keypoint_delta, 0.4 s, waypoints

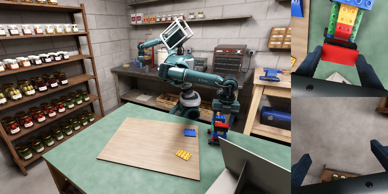R -55 379 1633, 0 100 0, -13 0 -99, 110. L 363 452 638, -1 100 0, 95 1 -30, 63. Base. Camera 597, -2 41 91, 100 5 0

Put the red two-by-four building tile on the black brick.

R500500500 L500504503490500503509500497
